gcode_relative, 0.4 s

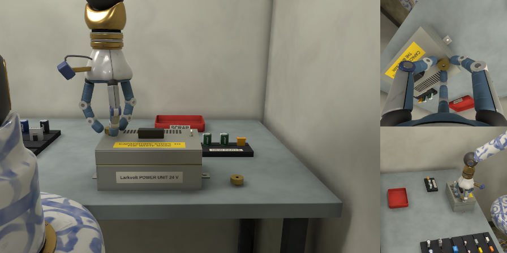R 411 31 102, 0 -1 -100, 79 61 0, 32, tips 0 -24 147, 21 12 147, -21 12 147. Base. Camera -151 -278 274, 93 25 -26, 26 -97 2

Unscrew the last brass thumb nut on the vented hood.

G91 G1 X-0.1 Y0.3 Z0.2 A0.3 B-0.3 C-49.2 S32.8
